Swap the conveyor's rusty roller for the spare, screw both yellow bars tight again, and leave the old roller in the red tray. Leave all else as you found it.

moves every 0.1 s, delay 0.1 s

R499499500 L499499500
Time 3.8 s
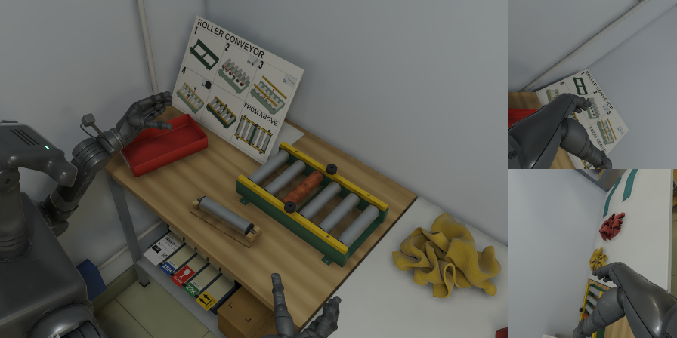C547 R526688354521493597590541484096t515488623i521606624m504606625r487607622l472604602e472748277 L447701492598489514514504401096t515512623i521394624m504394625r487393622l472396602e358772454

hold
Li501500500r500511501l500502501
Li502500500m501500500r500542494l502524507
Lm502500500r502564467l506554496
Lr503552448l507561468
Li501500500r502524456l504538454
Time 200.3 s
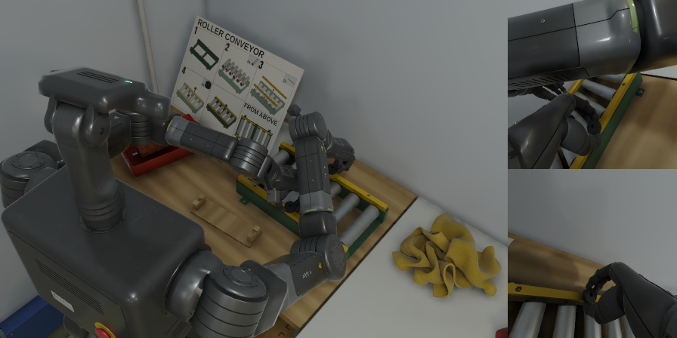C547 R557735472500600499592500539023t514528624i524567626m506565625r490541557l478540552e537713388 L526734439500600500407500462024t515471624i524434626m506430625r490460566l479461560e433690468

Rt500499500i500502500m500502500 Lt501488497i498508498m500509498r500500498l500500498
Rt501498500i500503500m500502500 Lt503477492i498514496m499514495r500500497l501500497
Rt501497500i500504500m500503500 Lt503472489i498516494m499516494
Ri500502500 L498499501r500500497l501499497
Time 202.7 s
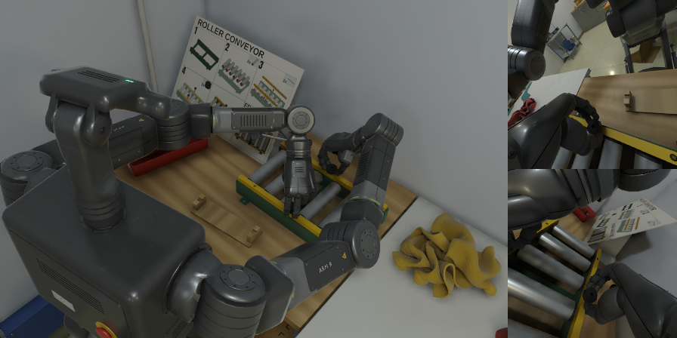C547 R557735472500600500436500577020t514531623i524567625m506565625r490541563l479539557e550698386 L527734440499600500489500599025t516472624i525433626m506431625r490458556l478458551e454681456

R498498499500557499500m500485494r500500497l500500498 L498498499500443499500t500503500i499497500e451500533
R498498499501556500500l500500498 L498498499500445499500m500499500e458488527
R498498499501550500500t506527489i497484495r500500497l500500498e491518493 L498498499500451499500i500498500m500501500r500501502l500501501
R498498499501546500500 L498499499499455499500r500501503l501503503
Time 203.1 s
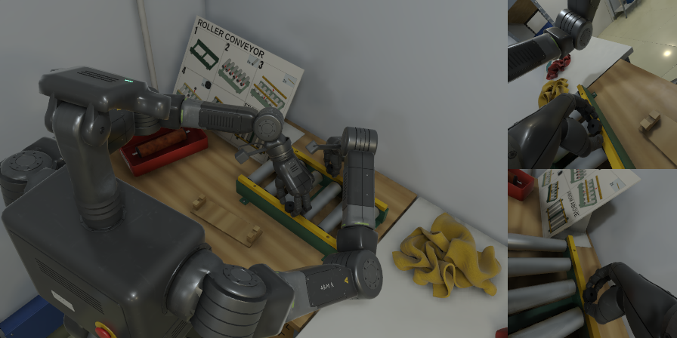C547 R557735472500600500500500600020t513531624i525566625m506564625r490541560l479540555e552709375 L527734440499600501428499569031t516475624i524430626m506429625r490458556l478458551e436682468

R498498500500545499500t506525490m499486494r500501497l500501498 L499499499499456499500t499501500r500501507l501502506e486486509
R498498500501544499500 L498498498499457500500i499501500r500501506l500500504e492502503
R498498500501545499500 L499499497500457500500t499498500i499504500m500503500r500501507l500501506e496524497
R498498500501550500500i497485495m500488495r499501499l500501499 L500499499500450500500t500496500i499506500m500505500e503544489
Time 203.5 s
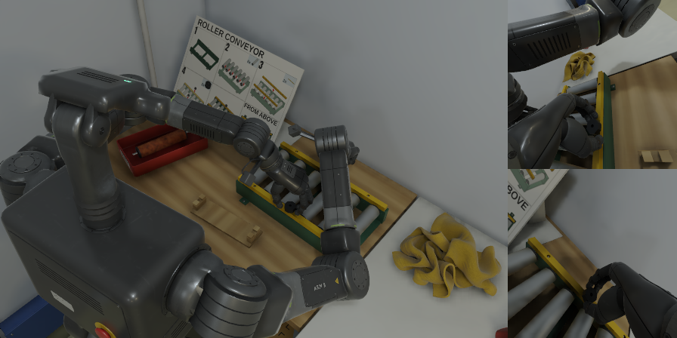C547 R557735472500600500554500584020t514530624i524566625m506564625r490541557l478541552e547713377 L526734439499600500402499520031t515476624i524430626m506430625r491460563l478460556e430677472

R498498501500555500500t504519494i498489497m500491497 L500499500500445499500i500506500m500501500
R498498501500541499500t501507498i499496499m500497499r500500499 L500498501500458499500t500496500
R499498500500517499500t500499500i500501500m500501500r501499500l500499501 L499498502501482500500t500499500i500502499m500502499
R499498500500486499500i500501500m500501500 L499499502501514501500t500493498i499506498m500507498r499500499l500499499
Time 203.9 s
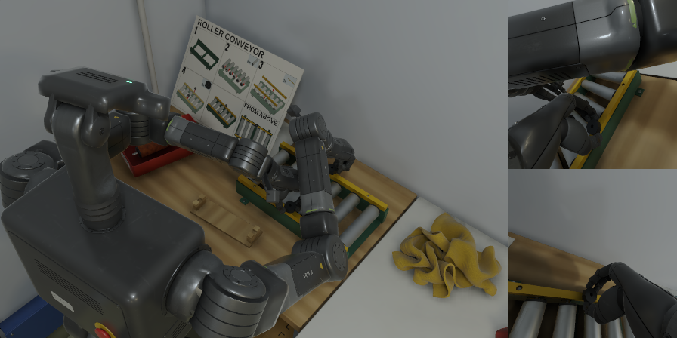C547 R557735472500600500591500541021t514529624i524567625m506564625r490542556l478542552e538713387 L527734439501600499407500463025t515472624i524434626m506430626r491460566l478461560e433690468

R500498500500464500500t501499500i500502500m500502500r500500501 L498500501501537501500t501482494i498511496m500512496r500500497l501500498e486489510
R500498499501452500500t500499500i500502500m500502500 L498500501500549500500t503472489i497517495m499516494l501500497
R499498499501451500500t500498500i500503500m500503500 L498499501499549499500t502473489r500500497l501499497
R499498499501452500500t499498500i500501500 L499498501499548499500i498517494r500500497l501500497
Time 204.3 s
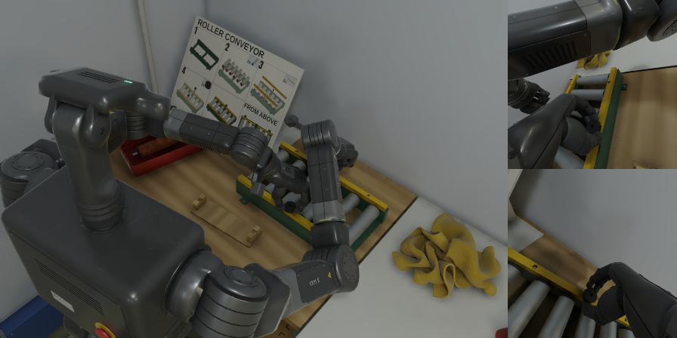C547 R557735472500600499565501576027t515527624i524569625m506567625r490541557l478541553e543714381 L526735439499600500400499506020t517469623i524436625m506433625r491460563l479461557e430687470

R500498500501453500500 L499498502500548500500t500474489r500500497l501500498
R500498500501453500500t500498500i500499500m500501500r500500502l501500502 L500498501500548500500r500500497l500500498
R500498500501452500500r500500504l501498503 L500499501500549500500i497516495r500500497l500500498
R500498499500447500500m500501500r500499503l501498503 L500498501499553499500
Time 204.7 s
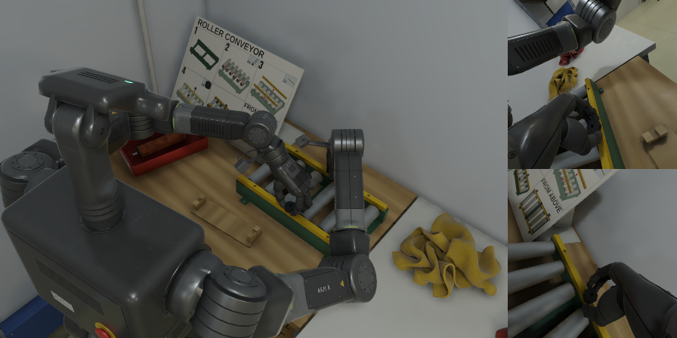C547 R557735472501600500509500600030t514525624i524570625m506569625r490541559l478540554e550712375 L526735439499600501422499563019t517469623i525437625m505433625r491460560l479461554e432686469

R500499500500444501500t500503500i500497500m501497500r500499507l500499505 L500498501499557499500t499474490i497515495r500499498l500499498
R500498500500446501500t500504500i500495500m501495500 L501499500499556499500e551484469
R499498501501450501500i500499500 L501498499499552500500t499476491i497514495m501513495r499499498
R499498499501459500500t500504500m500501500 L500498499500542500500t499486496i498508498m500507498r500500499
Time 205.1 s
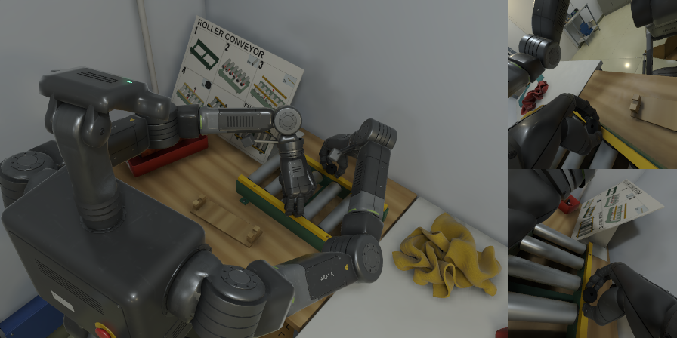C547 R557735472500600499443500582025t515527624i524568626m507566626r491540566l478539559e552703381 L526735440500600500481500598019t517469623i525437625m505434625r491459558l479460552e447686461

R499498499501475500500t501502500i499496499m500498499 L500498499500525499500t500499500i500501500m500501500r500501501l500501501
Rt501513496i499490498m499492497r500500498l501500499 L500498499500510499500t500501500i500499500m499499500
R498499499500498499500t502523492i498484496m499485495r500500497l501500497 Li500498500m500498500
Rt503528489i498483495m499484494 Lt499501500i500498500m500498500
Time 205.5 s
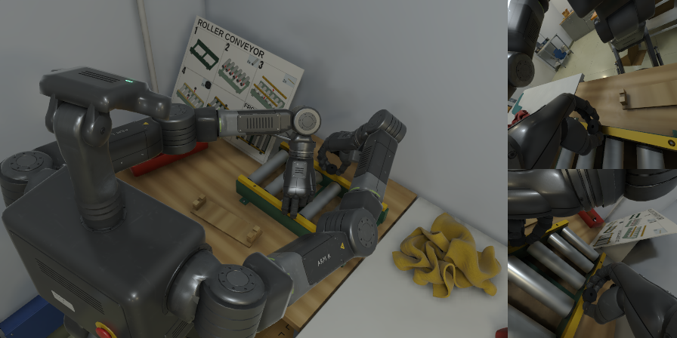C547 R557735473499600500422499562022t515530624i524567626m506565625r491540565l479539559e549694390 L527734440500600500511500599023t518471624i525435626m505432625r491460558l478460553e458681452

Rt503528489i497483495m500485494r500500497l501500497 Lt499502500i500498500m500497500
Rt503529489r499500497l501500498 Lt499503500i500497500
Rt503528489l500500498 Lt499502499m500499499
Rt503527490r500500497l500500498 Li500497500m500501500r500500501l500500501
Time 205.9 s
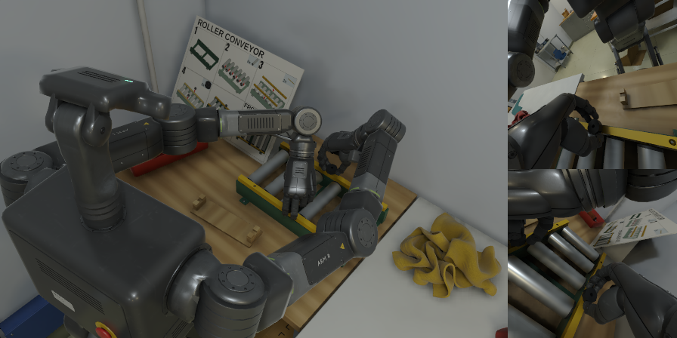C547 R557735473500600501421499562020t515530624i524567626m506564625r490540562l480539555e549694390 L527734440500600500511500599028t517474624i525432626m505429625r491460558l478460553e458681452

R499499498500508500500 L498499499500492500500t499501500r500500503l500500503e493499508
R499499498500525500500t503526490i498484495m499487494r500501497l500501498 L498499499500475500500t499502501i499499500m501501501
R499499498499541500500t503525490i498485495l500501498 L497499500500460500500t498501501m501500500r500500502l500500503
R498499498499551499500t503524491r500501498e504536466 L497499500500449499500t499501501r500500502l500500503e451509537
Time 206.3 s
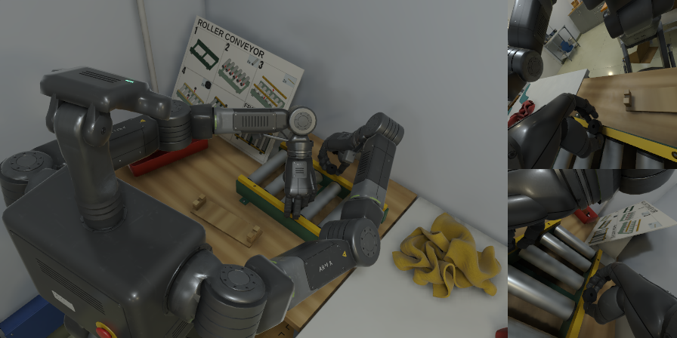C547 R557735472500600500434500575020t514530624i524566626m506564625r490541559l479540553e550697386 L527735440499600501492499600031t516476624i524429626m506430626r491460561l478461556e455681455

R499499498500556499500r500501498l500501499e496535473 L497499500500444499500r500500502l500500502
R499499498501556500500t504525490l500501499 L498498500500445499500i500501500r500500502l501500502e456490529
R499498499501552500500 L498497499499449499500r500500502
R499498499501547500500t505526490i498484495r499501499l500501499 L499498499499454499500
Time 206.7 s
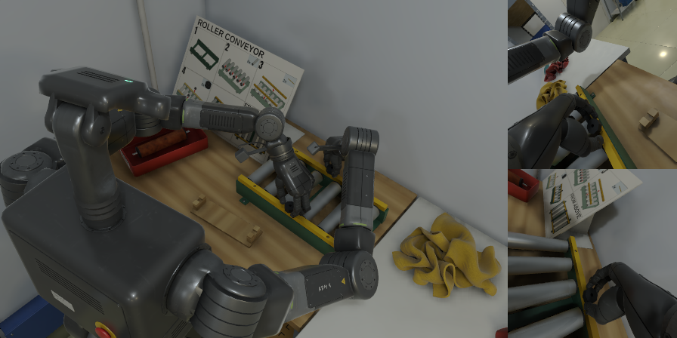C547 R557735472500600500497500600020t513530624i524566625m505564625r490542557l478541551e551710376 L527735440499600501430499571031t515476625i524430626m506430625r491461564l479461558e437682468

R499498499500545499500 L499499498499457499500r499500502l500500501
R499498499500544500500 L499499498500457500500e490498504
R499498500500543500500 L498499497500457500500t500497500i500504500m500502500r500499501e494519499
R498499500500548500500t504520493i498487496m501490496r500501500 L499499498500451500500t500494500i500507500m500505500e500543491
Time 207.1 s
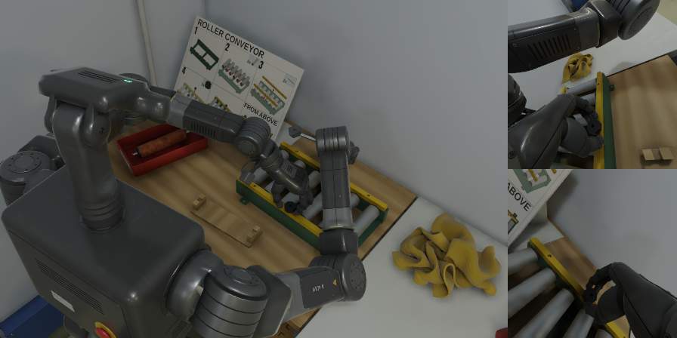C547 R557735472500600500553500585020t513530624i524566625m505563625r490542556l478542551e546715377 L526735439499600500403499523031t515476625i524430626m506430625r490461566l479461560e430676472

R498499500500555499500t504518494i498488497m501491497 L500499500500445499500e511543485
R498498500500543499500t504521493i498487496m500490496 L500499501500455499500t500498499i499503499m500501499
R499498500499523499500t505525491i497486495m500488495 Lt500491497i499506498m500505498r500500499l500500499
Rt505524491 L498499501501492501500t501480493i498511496m499510496r500500497l500500497
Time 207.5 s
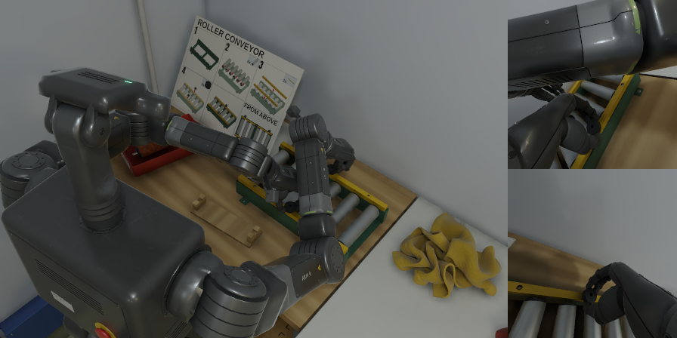C547 R557735472500600501591500541020t513530624i524566626m506564625r490543556l478542551e537715387 L527734439501600499407500464024t516472624i524435626m507431626r490460566l479461560e433690468

Rt504519494i498489497m500492497 Lt503471488i497516494m499515494l501500497
R499498500500500500500 Lt502473489r500500497
Rt504520494m499491497 L499498501500500500500i497517494m500515494r500500497l501499498
Ll500500498
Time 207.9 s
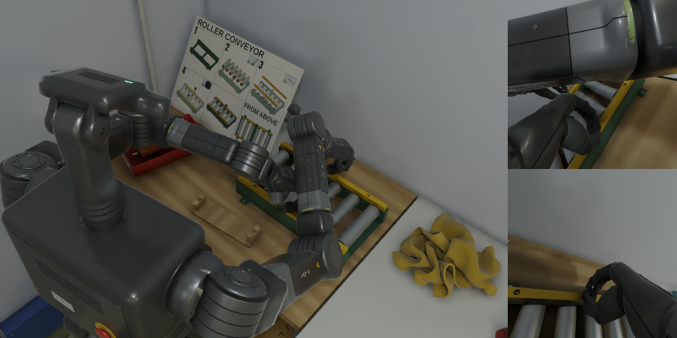C547 R557735472500600500592500538020t514529624i524565625m506563625r490543556l478542551e536714388 L527735439500600500408500461020t516469623i523436625m506432625r491460562l479461557e434691467

Rm500492497 Lr500500497l500500498
Rt504519494 Lr499500497l500500498
Ri498490497
Rt504518494m500493497 Lr500499498l500499498
hold
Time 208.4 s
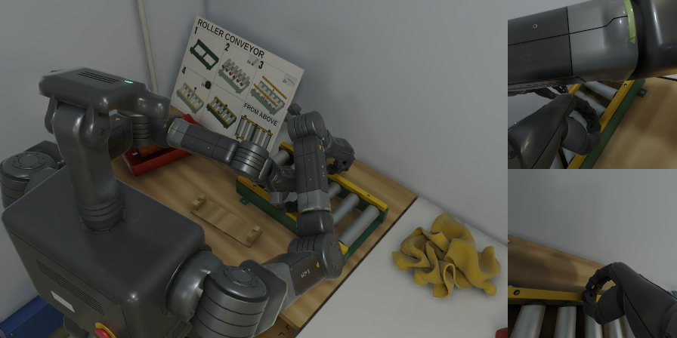C547 R557735472500600500592500538020t514529624i524565625m506563625r490543556l478542551e536714388 L527735439500600500408500461020t516469623i524436625m507432625r490460558l479460553e434691467

hold
R498498501t503511497i499494498m500496498 Lr499499499l500499498
R498498501500496500500t500502500i500499500m500499500 L498498502500504500500
R499498500500480500500t500499500i500501500m500501500 L498499502500520500500
R499498500500463500500t500499500i500502500m500501500 L498499502500538500500r500499499e485485511
R499499500501453500500t500499500i500502500m500502500 L498499502500548500500
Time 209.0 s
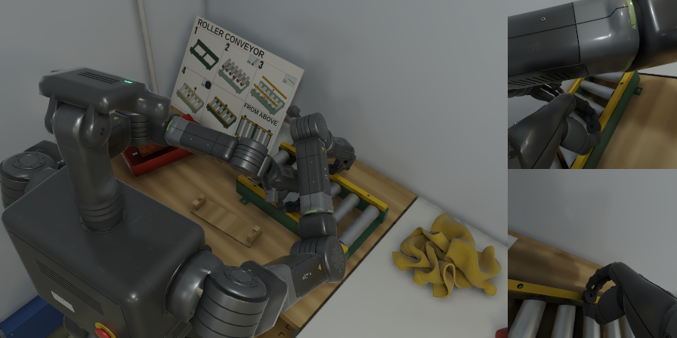C547 R557735472500600499586500552024t514527624i525567626m506564626r490543556l478542551e537714387 L526735439500600500403500475019t517469623i524436625m507433625r490458557l478458551e432690468

R499499500501453500500t500498500i500502500m500503500 L499498502500548500500
R499499499501454500500t500497500i500503500m500504500 L499498502500546500500
R500499499500454500500t500497500i500502500 L500498502500546499500
R500498499500453500500m500503500r500500501l500500501 L500498502500547499500
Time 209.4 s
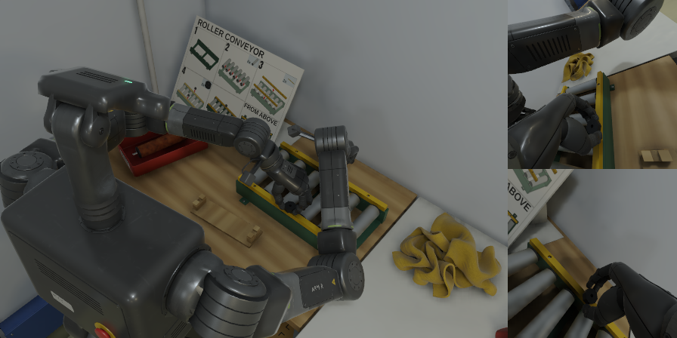C547 R557735472501600500540500592030t514524624i524570626m506568626r490543556l478542551e545715378 L526735439499600500406499535019t517469623i524436625m507433625r490458556l478458551e429685471

R500498499500452501500t501500500r500498503l500498504 L500498501499549499500t499474490r500499500
R500499499500448501500i499500500m500501500r500497504l501497504 L500498501499553500500
R501499500500445500500t501504500i499496500m500496500r500498509l501498508 L501499501499557500500
R501498500501446500500t501505500i499494500m500494500 L501499500499556499500e551485469
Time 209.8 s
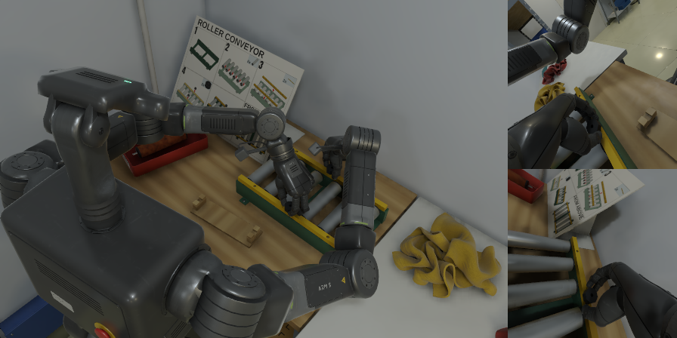C547 R557735472500600499476501597032t514524624i524570626m506570626r490541560l478539554e551709376 L526735440499600500446499584019t516469624i524436625m507433625r490457556l478458551e438687466

R499498500501449500500t501505500i500494500 L501498499499552499500
R499498500500457500500t500504500i500499500m500495500 L501498499500543499500
R498499499500474500500i500496499m500498499 L501498499500526499500
R499499499500489500500t501515496i499490497m500493497r500500498l501500498 L500498499500512499500t499473489i498515495m499513495
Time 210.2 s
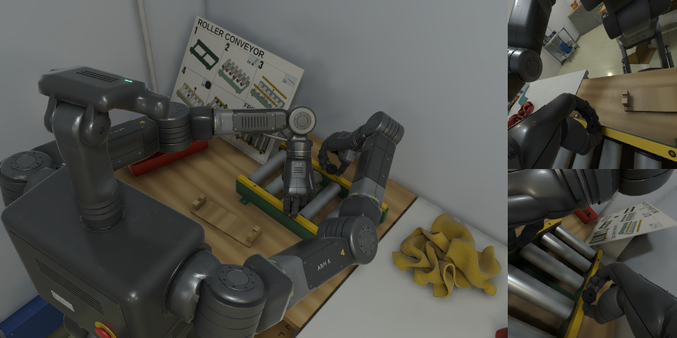C547 R557734473500600500425500566023t515528625i524567626m506564626r490540566l478539560e550697388 L526735440499600500505500600019t517469624i523436625m507433625r490457556l478458551e455682455

R499499498t502522492i498486496m500491495r500500497
Rt503524491i498486495m500489495l501500497
Rt503525490i498484495m499488495r500500497l501500497
Rt504528489i498483494m499487494r500500497
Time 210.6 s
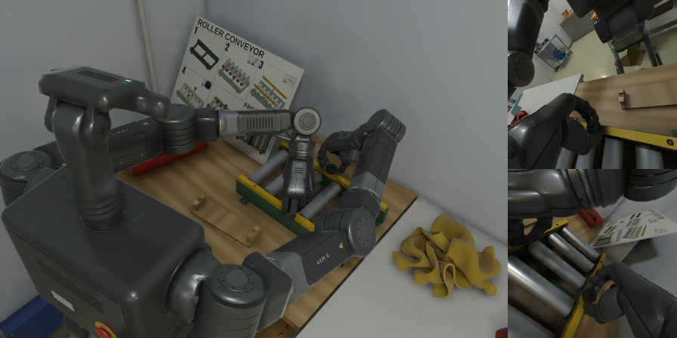C547 R557735473500600500422500562020t515530624i524566626m506564625r490540563l479539557e549694390 L526735440499600500511500599019t516469624i524436625m506433625r490457556l478458551e458681452

Rl500500498 Lt499477492i498513496m500512496
Rr500500497l500500498 Lt499490497i499506498m500505498
R499498499500501500500t504527489l500500498 L501498498500498499500t500501500i500499500m500499500
R499498499500514499500 L500498498500485499500t500501500i500499500e487501514
R499498498500532499500t504526490i497484495m500488495r500501497l500501498 L500498499500469499500t500501500i500498500m500498500
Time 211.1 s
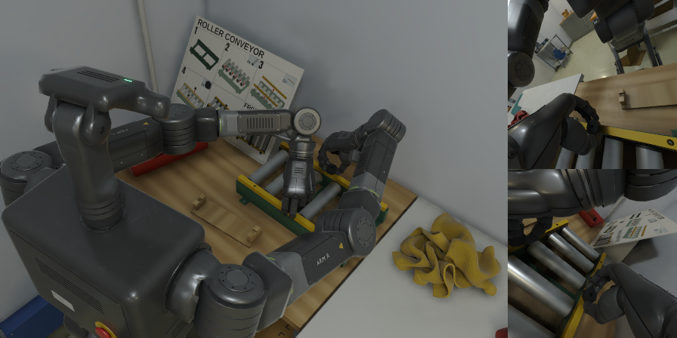C547 R557735473499600500422499562019t514530624i524566625m505563625r490540559l479539554e549694390 L527735440499600500510500599022t517470624i524435625m506432625r490457556l478458551e458681452

R498498498500546499500t504520493i497487496m500491497l500501498 L499499499499455499500t499501500i500498500m500498500
R498498498500553500500t504519493 L499499499499447499500t500502500i499498500m500497500e451506535
R498498499500556500500t505521493i498486496m500490496r500501499l500501499 L498498499499444499500t500502500i499498500m500499500
R498498499501554500500t505524491i498485495m500489495 L497498499499447499500i500499500m500501500e462487526
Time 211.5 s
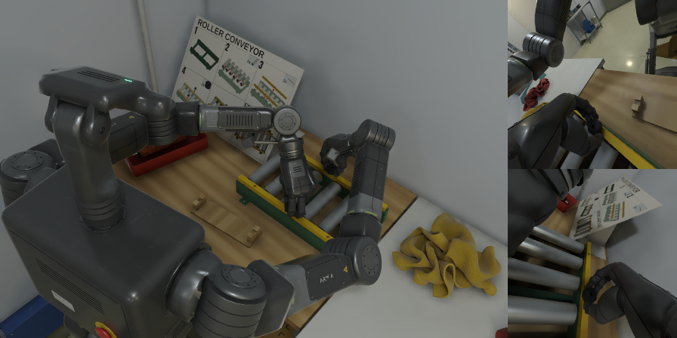C547 R557735472500600500462501592020t514530624i524566626m506563625r490541557l478540552e552705379 L527735440500600501461499592027t516473624i524432626m506430625r490457556l478458551e444684463

R498498499501549500500i498484495r500502499l500501499 L497498499500452499500t500502500i500499500r500501501l500501501
R498498500500545500500i497485495 L498498499500456500500r500500503
R498498500500543500500t507524491m500488495 L499498498499457500500r500500504l501502505e488488507
R498498500500543499500 L499499498499458500500r500500504e492507502
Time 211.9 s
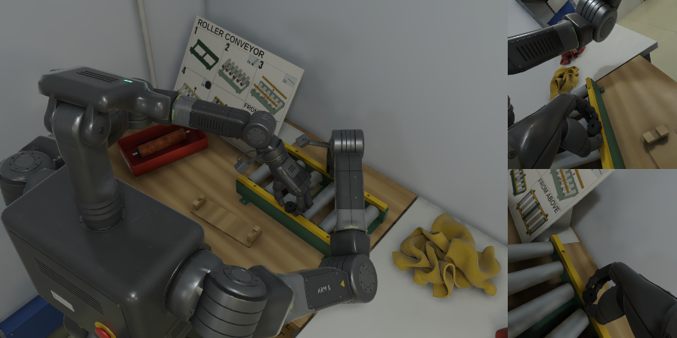C547 R557735472500600500525500597019t512530624i525565625m506564625r490543556l478542551e549712375 L526735440499600501413499549030t516475624i524431626m506430625r490458557l478459551e432678471

R499498500500545499500t510524491 L499500498499455500500t499497500i500505499m500503500r500502507l501501507e496530496
R498498501499552500500 L499499499500448499500t499496500i500506500m500505500e505545488
R498498501499553500500 L500498500500447499500m500499500r500502504
R498498501500536499500 L499498501501463499500t500496500i500499500m500500499
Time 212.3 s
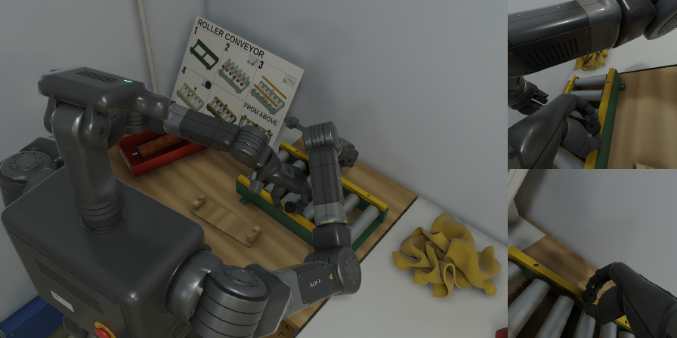C547 R557735472499600500575500566020t513530624i524565625m506563625r490543556l478542551e542714381 L526735439499600499400499493026t515473624i524434625m506431626r490459565l479461558e430685470

R498498500500517499500 Lm500500499
R499498500t510526490 L499499501501496500500t501494499i499506499m500506499
Lt501485495i498514497m500510497r500500497l500500498
Rt511525491i498487496 Lt501484495
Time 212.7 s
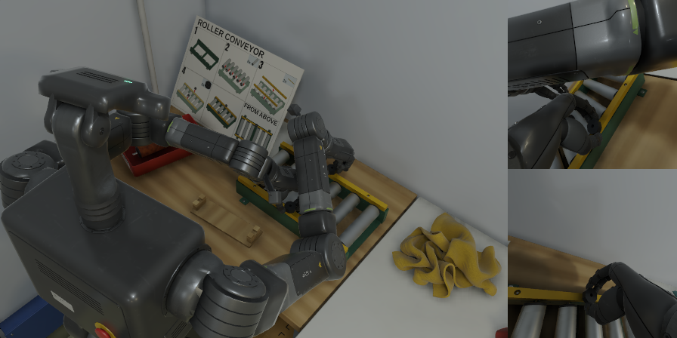C547 R557735472500600500592500538019t511530624i524564625m506564625r490543556l478542551e537713388 L526734439500600500408500462024t515471624i524433626m506431625r490460566l479461559e433690467

Lt501481494i498514496m499509497r500500497l501500497
Rt511523492i498488496m499490496 Lt502477492i497515495m499511496r500500497
Rt505511497i498495498m500495498 Lt502479493i497514496m499509497r500500497l501499498
R498498500500499500500t499500500i499500500m500501500 L498499501t503477491i497515495m500510496r500500497l500500498
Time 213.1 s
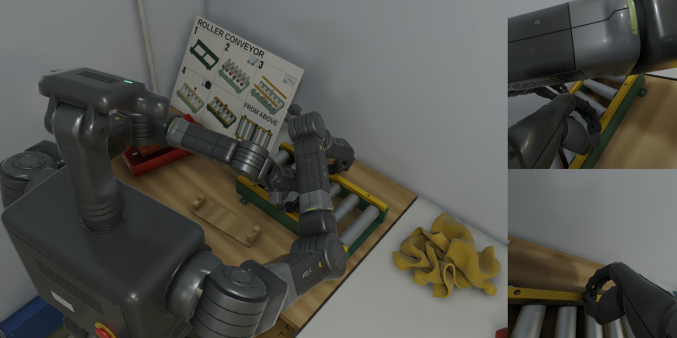C547 R557735472500600500592500539020t512529624i525564625m506563625r490543556l478542551e537713388 L527734439500600500408500462021t515470624i525436626m506433625r490460562l479461556e434690467

R499498500500486500500t500499500i500501500 L498499501500513500500t503474490i497516495m500512496r500500497l500500498
R499498500500468500500t501499500i500502500m500501500 L498499501500532501500t503472489i497517494m500513495l500500498
R499498499500455500500t501498500i500502500m500502500 L498499501500546501500r500499497l500499498e486484511
R499498499500452500500t500497500i500504500m500504500 L498499501500549500500t501473489m500512495l500499498
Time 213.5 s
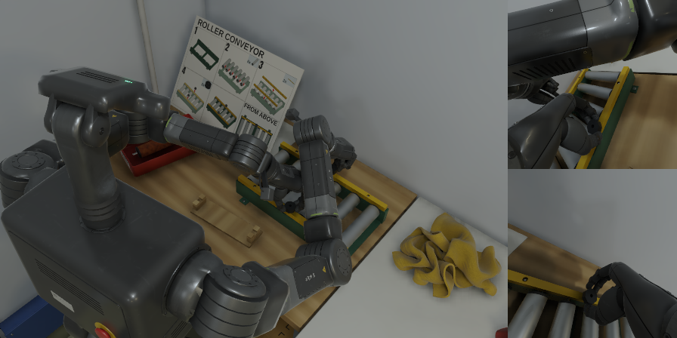C547 R557735472500600500574500567025t512527624i524567625m506566625r490543556l478542551e542714382 L526734439499600500400499494020t517470624i525435626m506434625r490460558l479460553e430687470

R499499499500454500500t500497500m500504500 L499499501499547499500
R500499499500455500500i500502500 L499499501499546499500
R500499499501454500500t501499500m500501500r500499502l500499501 L499499501500547500500r499499499l500499499
R501498499501453500500t502500500r500498506l501498505 L500499501500548500500
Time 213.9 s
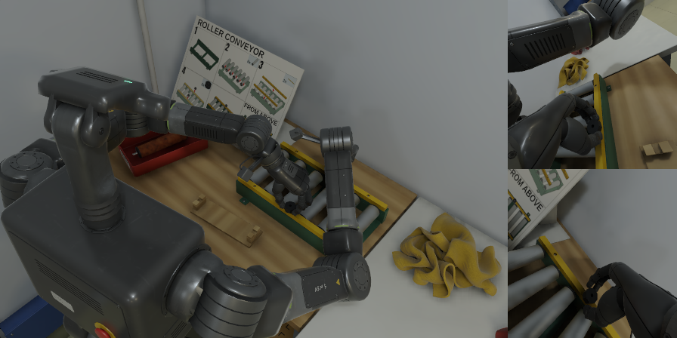C547 R557735472500600499530501595031t512524624i524570625m506570625r490543556l478542551e548713376 L526734440500600500410500545020t517470624i525435626m506434625r490459557l479459552e430685470

R500499500500450500500t503500500r500499505l500499504 L500499500500552500500
R500499500500445500500t503501500i500499500m500499500r500498508l501499507 L500499500499556500500t498474489i497518493r500498499
R499499500500444501500t502504500i500495500m500495500 L499499499499557499500e549490471
R499498500501447501500 L499499499499554500500e551480466
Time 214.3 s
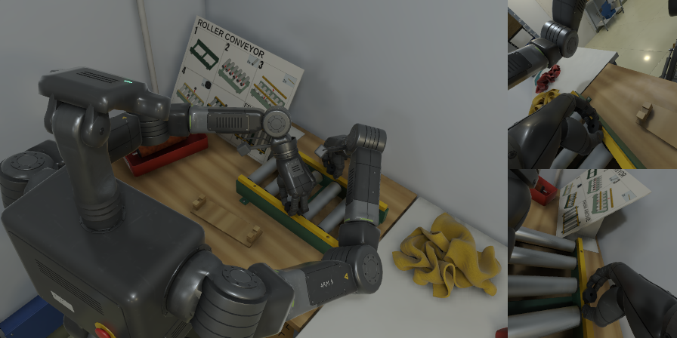C547 R557735472500600499464501593030t515524624i524570625m506569625r490540564l479540557e552707377 L527735440499600500458499591019t520469624i525436626m505435624r490458556l478458551e441687464

R499498500501454500500i500495500m500495500 L499498499500547499500t494474489i496517494
R498498499501469500500t500503501i499500500m500496500l500500501 L500498499500531499500
R499498498500485499500t500504499i499495499m500498499 L499498499500515500500t490475489m501510496
Rt501516495i498489497m500494497r500501498l500500498 L499498499501505500500
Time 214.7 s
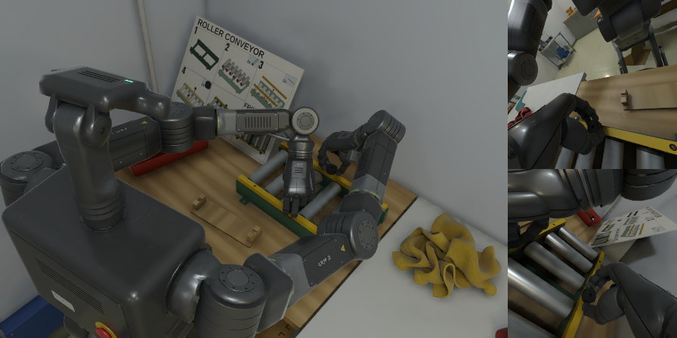C547 R557735473499600501423499563024t515527625i524568626m506564626r490540566l479539559e550695389 L527735440500600499509501600017t523468623i523436625m505436624r490457556l478458551e457681453

Rt502526490i498483495m500488494r500500497 Lt488475490
Rt502528489i498482494m500486494
R498498499500500500500r500500497l501501497 Lt487475489
Ri497483494r500500497
